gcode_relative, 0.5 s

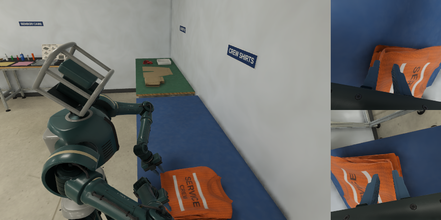R 366 -132 912, 49 2 -87, -87 -3 -49, 27. L 362 107 912, 50 2 -87, 87 2 50, 26. Base. Camera 285 -693 1756, 11 87 -47, 99 -12 1

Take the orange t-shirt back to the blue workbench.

T1 G91 G1 X-14.3 Y-0.8 Z44.7 A-1.0 B9.3 C2.0 S38.6
T2 G91 G1 X-14.2 Y-0.3 Z44.9 A0.0 B9.7 C-2.0 S39.3
